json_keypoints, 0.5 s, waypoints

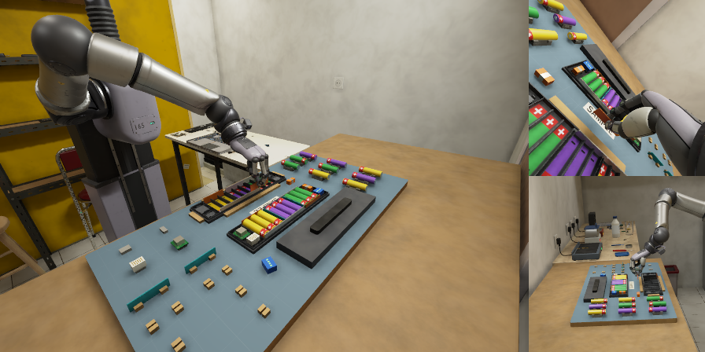R 542 7 76, 9 -2 -100, 98 -19 9, 0, tips 13 34 104, 20 44 105, 6 44 105, -8 36 47. Base. Camera 848 -434 350, -49 75 -44, 85 53 -4
{"arm": {"points": [531.5, 9.2, 195.5, 532.2, 9.0, 75.1, 551.7, 5.2, 76.9], "thumb": [12.8, 34.4, 104.3], "index": [19.6, 44.4, 105.3], "middle": [6.0, 44.4, 104.9], "ring": [-8.3, 35.6, 46.5]}, "base": [0.0, 0.0, 0.000]}

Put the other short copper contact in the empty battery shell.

{"arm": {"points": [518.7, 75.7, 174.5, 519.4, 76.1, 54.0, 539.0, 72.3, 55.8], "thumb": [13.7, 46.7, 99.3], "index": [18.2, 39.2, 102.9], "middle": [4.7, 39.3, 102.1]}, "base": [-0.1, 0.1, 0.000]}
